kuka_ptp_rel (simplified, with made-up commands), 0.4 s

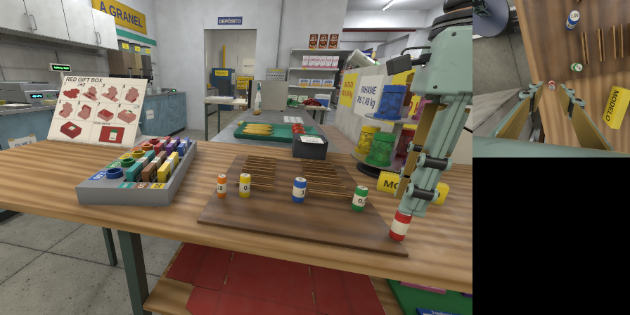R joints 54 47 82 0 52 55, 561 -717 103, 0 1 -100, 95 -32 -1, 43. Torso joints 149. Camera 189 -479 275, 92 17 -34, 20 -98 4

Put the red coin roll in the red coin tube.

PTP_REL {A1 -0.04, A2 0.13, A3 0.14, A4 -0.13, A5 -0.39, A6 0.37}
GRIP(42.5)
